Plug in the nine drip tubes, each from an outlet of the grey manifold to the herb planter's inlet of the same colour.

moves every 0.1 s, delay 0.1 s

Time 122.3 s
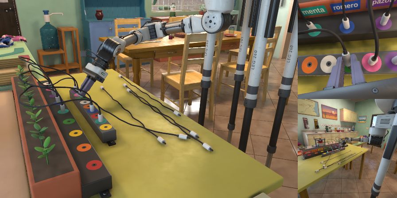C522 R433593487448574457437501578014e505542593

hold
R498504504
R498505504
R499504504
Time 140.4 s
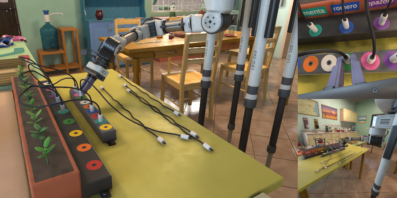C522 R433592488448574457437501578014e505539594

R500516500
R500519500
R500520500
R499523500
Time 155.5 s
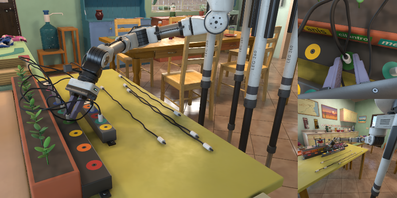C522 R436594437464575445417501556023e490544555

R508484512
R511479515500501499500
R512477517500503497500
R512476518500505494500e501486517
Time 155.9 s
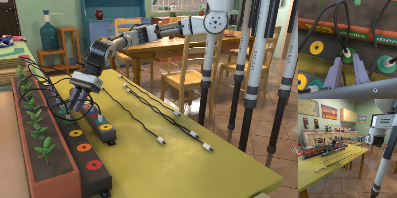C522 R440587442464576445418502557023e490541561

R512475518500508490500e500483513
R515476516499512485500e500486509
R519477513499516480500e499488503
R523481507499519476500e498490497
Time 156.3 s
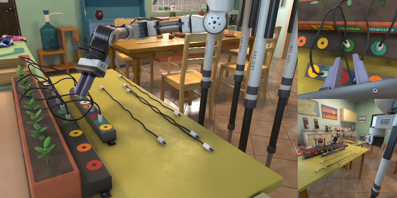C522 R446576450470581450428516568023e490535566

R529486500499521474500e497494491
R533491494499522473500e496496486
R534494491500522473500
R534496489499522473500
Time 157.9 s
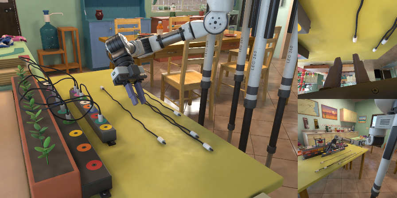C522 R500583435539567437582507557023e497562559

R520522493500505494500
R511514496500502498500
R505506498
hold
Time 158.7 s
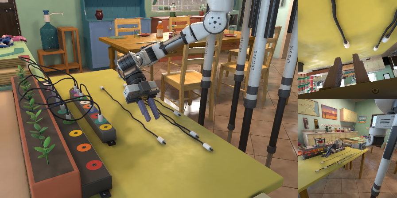C522 R508593430540563434586499551023e500569557

R512522479e500506483
R512523481
R508519486
R505513491
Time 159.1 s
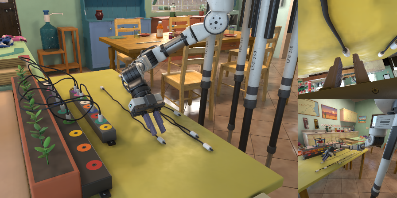C522 R513602422540563434586499551023e501572551

R503509495
hold
hold
R500500500500500500477
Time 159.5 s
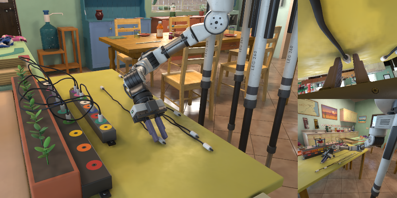C522 R514605421540563434586499551023e502573550

R500500500
hold
hold
hold
hold
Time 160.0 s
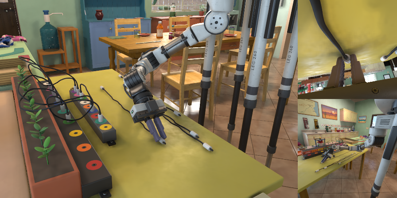C522 R514605421540564434586499551013e502573550

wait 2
R499491500
R498481500501499502500
R495471502503494509500e483472494
R492465503506488516500e476457488
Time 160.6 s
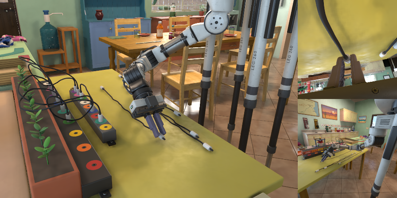C522 R513598421539567436584503554013e498568549

R489466504508484522500e476450482
R487473504509482526500e479447480
R485478505509482527500
R483481506509482527500
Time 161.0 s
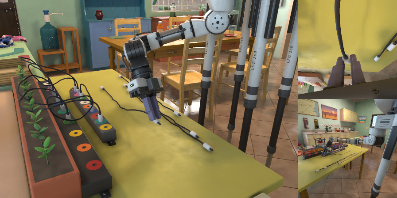C522 R507586423525585454563522574013e489546541

R480484506509482527500
R478487507510482527500
R477490507510483527500
R475492506509483527500e499465488
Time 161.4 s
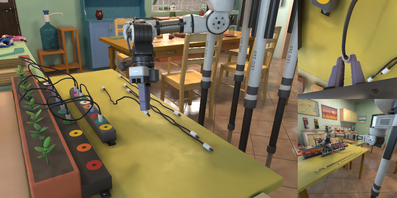C522 R498580426499595469530530590013e487530534

R475494506509482527500e500468491
R474497506509482527500e501472493
R474500505509482527500e502477492
R474502504509482526500e502480494
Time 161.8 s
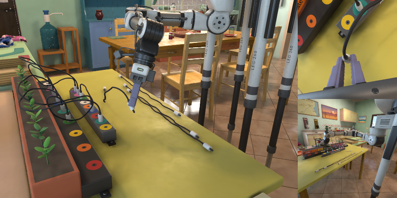C522 R487579428468592476493523597013e488518531

R473505503509483526500e503482492
R472508502509484525500e502487495
R471512499507488519500e501496495
R472514497504492512500e500502497
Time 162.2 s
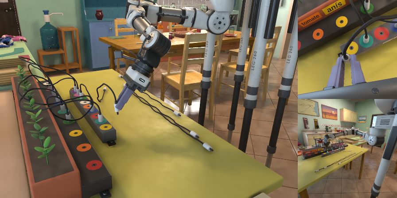C522 R475582429443579476467504594013e488513528

R479514497e500504497
R487510498500499502500e500504498
R494504498e500503499
Re500502500
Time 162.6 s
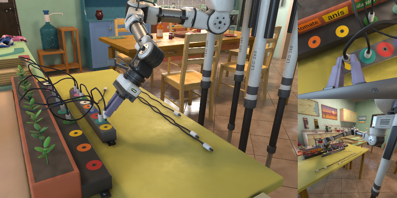C522 R469587428440576475463501593013e488514528

R500500500
hold
hold
R500504500
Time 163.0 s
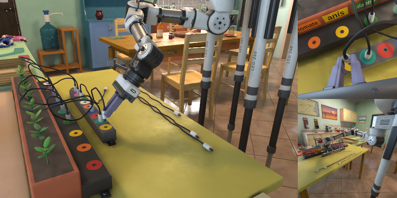C522 R469587428440576475463501593013e488515528

R500508500
R500511500
R500511500500499500500
R500509500
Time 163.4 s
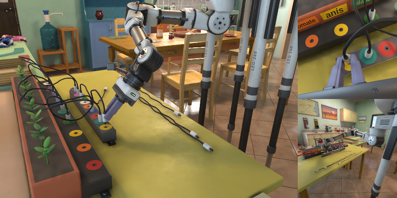C522 R469591428440576475463501593013e488517527

R500507500
R501509500
R501511500
R500515500
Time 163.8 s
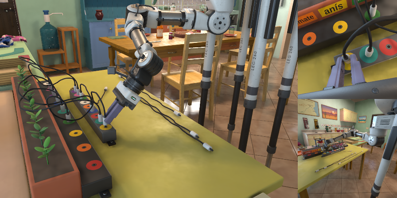C522 R469593428440576474463501593013e488519527

R499519500e500506498
R499520500
R499523500
R499524500
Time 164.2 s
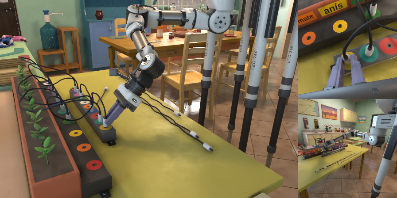C522 R469595428438574474463502593013e488520527

R499522500
hold
R499518500
R499509500
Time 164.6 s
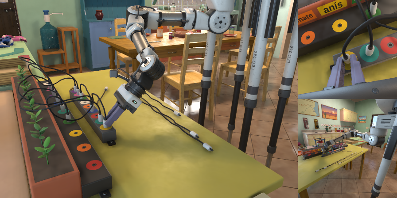C522 R469595428438574474463502593013e488521526

R499499500
R500497500
hold
hold
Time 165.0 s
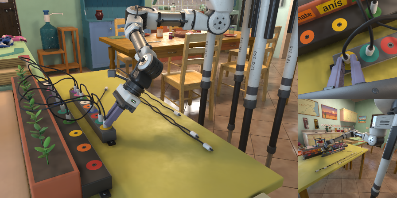C522 R469595428440576475463501593013e488520527

R501499500
hold
hold
hold
R500500500
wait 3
R500500500500500500510
hold
hold
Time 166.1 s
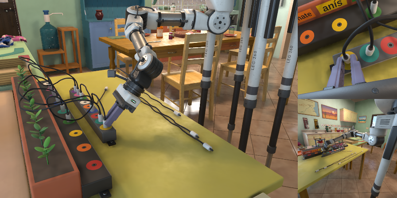C522 R469595428440576475463501593013e488520527

hold
R502499501
R507493503
R514485508
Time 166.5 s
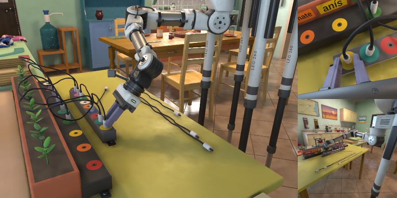C522 R470594428440576475463501593023e488520527

R522475519502498499500e499481516
R525467530506496497500e500470524
R517469542512492494500e502465534
R506475550518487491500e505466540
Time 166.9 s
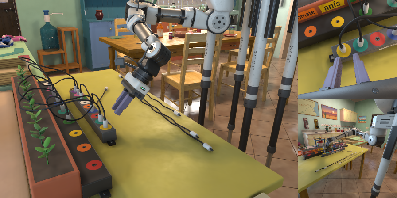C522 R478583437444579476458497591023e488509537

R496482552523484488500e506471539
R492487551525482487500e508474531
R489491549526481486500
R487493549526482486500
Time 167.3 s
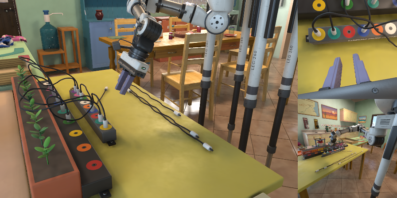C522 R476576459461592493436478574023e491498551

R485496549525482487500
R484499549525482487500e503493508
R484501549526482487500e502494501
R484502548526482487500e501496499
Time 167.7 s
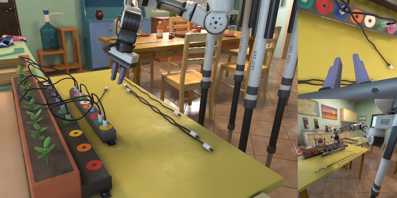C522 R470574479477595520415470544023e492495555

R484506547525482487500e500500497
R483508547525482487500e499501495
R483511547525482487500e498503493
R483513546525482488500
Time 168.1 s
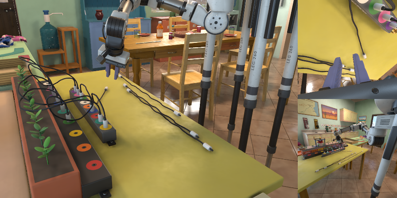C522 R463577500485586548403478509023e492496554

R483518547524482488500
R482521547522484489500
R483524545516488492500e497511503
R485523540510493496500e499508507
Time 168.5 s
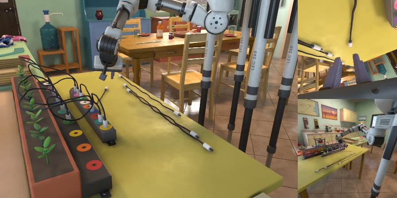C522 R455585519483569571402496480023e490501554

R490518529505497498500
R494512517
R497506507
R499502502
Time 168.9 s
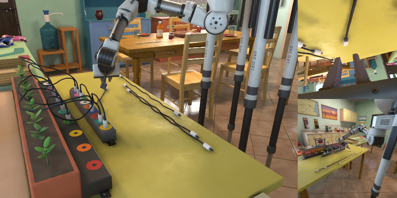C522 R451592530482565574403501476023e490503557

hold
hold
R499505504500503500500
R498512509500507500500
R497519514500513500500
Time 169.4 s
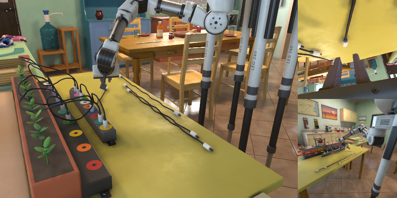C522 R451594532484565575402500479023e490505557

R496522517500517500500
R498521516500514500500
R499518514500508501500e499512503
R500514509e499506500
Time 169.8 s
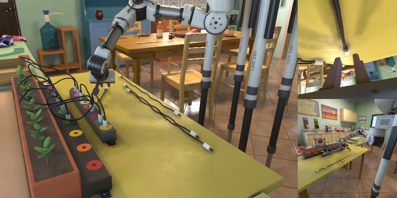C522 R449602538499564576400500499023e489513558

R500509505500501500477e500503501
R500504502e500504502
Re500502501
hold
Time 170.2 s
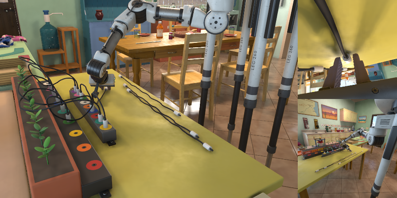C522 R449606540500564576400500500017e488515558

hold
hold
hold
hold
R501492496
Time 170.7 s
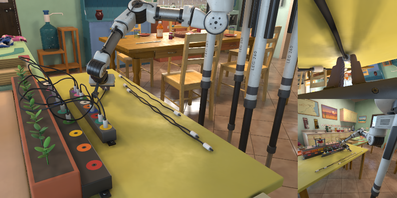C522 R449606540500564576400500500014e488515558

R502482490
R504468479499500500500
R506458468497501501500e502475489
R508455459493502502500e503473489
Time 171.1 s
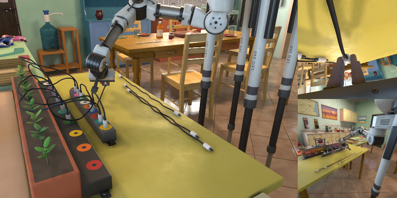C522 R451594532500566575400499501014e489508556

R510457453489503503500e504475492
R510461451484505505500e505478498
R510464450480506506500e506480503
R510467450478507507500e506483506
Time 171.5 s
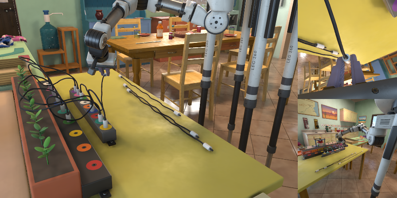C522 R455576511499581559401494508014e491498555

R510470448477507507500e506485505
R510472447477507507500
R510474447477507507500
R509476445477507507500e500502504
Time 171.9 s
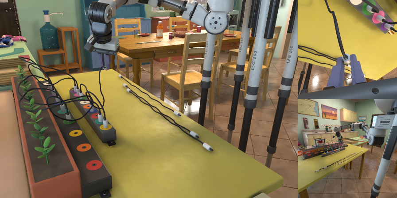C522 R460564489495595529403488521014e493493556

R509479444477506507500e496512502
R507481443477506507500e496511499
R506484443476507507500e497507496
R504489441476507507500e497506492
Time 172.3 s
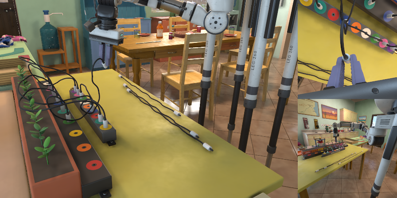C522 R463555465486599497407488535014e492496555

R501495441477506508500
R495508443477506508500
R488521448477507508500
R482534455477507507500e492534494
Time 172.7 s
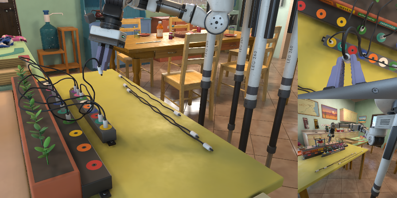C522 R462557441475591467412493548014e489504550

R478543462479506507500e493538495
R475547466482505506500e494541490
R476547467486503505500e496540485
R479542472492502504500
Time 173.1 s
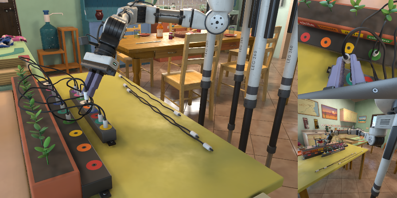C522 R453575425465577447417500555014e487520546

R483535478497501502500
R488524485
R493516492
R496507497
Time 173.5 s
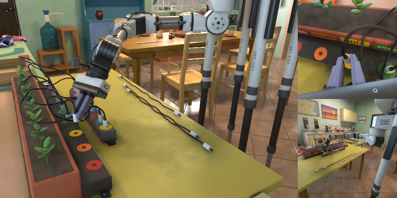C522 R448586418463575445417501556014e487528538

R499503499
hold
hold
R500504500
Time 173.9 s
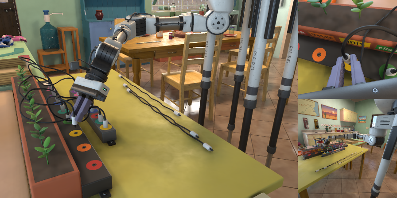C522 R448587417463575445417500556014e487529538

R499508500
R499510500
R500510500500501500500
R500509500
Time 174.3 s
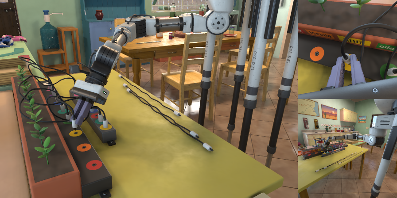C522 R447590417463575445417501556014e487531538

R500509500e500501498
R500510500
R500511500
R500516500
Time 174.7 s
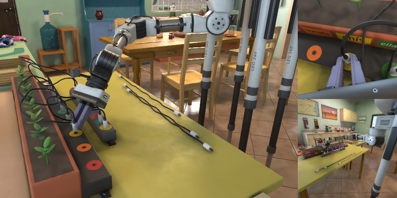C522 R447593417462574445418500557014e487532537

R500521500
R500522500
R499525500
R499526500
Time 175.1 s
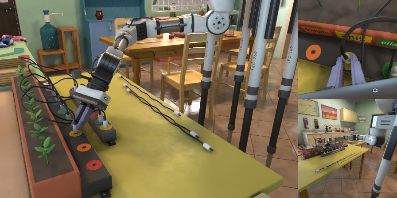C522 R448594418462573443417501556014e487534538

R499527499
hold
R500520499
R500510500
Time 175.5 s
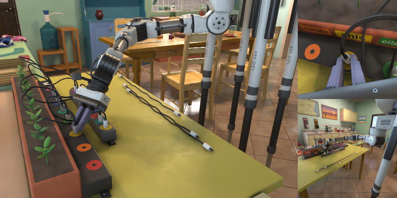C522 R447595417462573443417501556014e487535538

R500500500e500493499
R500497500502500499500e500493499
Re500496499
hold
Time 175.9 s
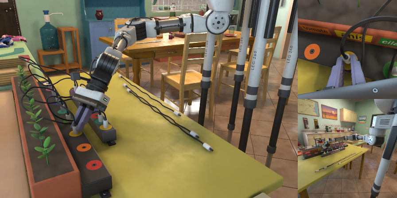C522 R447595417463575445417501556014e487533537

hold
R500500500
hold
hold
